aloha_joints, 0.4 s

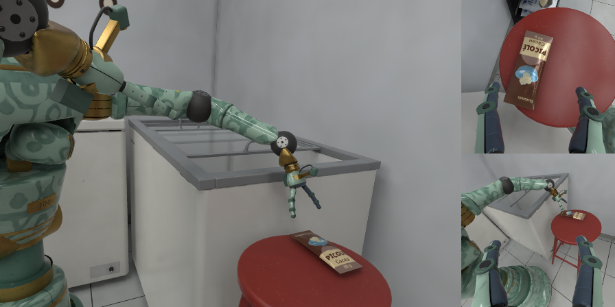R joints 60 42 -15 117 113 -84 83, 353 -83 1109, 4 91 -41, 97 -14 -20, 83, tips 0 -50 96, 0 49 97. L joints 92 54 -106 62 117 -44 52, 544 325 842, 45 -29 -85, -54 -84 0, 83, tips 0 50 96, 0 -49 97. Torso joints 320. Camera 569 -399 1142, -29 93 -24, 95 31 6
[1.608, 0.951, -1.856, 1.077, 2.046, -0.768, 0.914, 1.00, 0.000, 0.050, 0.096, 0.000, -0.049, 0.097, 1.040, 0.734, -0.255, 2.042, 1.977, -1.458, 1.444, 1.00, 0.000, -0.050, 0.096, 0.000, 0.049, 0.097, 0.320]

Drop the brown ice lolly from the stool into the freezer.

[1.763, 1.019, -1.869, 1.194, 1.982, -0.849, 1.014, 1.00, 0.000, 0.051, 0.097, 0.000, -0.049, 0.097, 1.081, 0.763, -0.268, 2.067, 2.001, -1.432, 1.462, 1.00, 0.000, -0.049, 0.096, 0.000, 0.049, 0.097, 0.276]
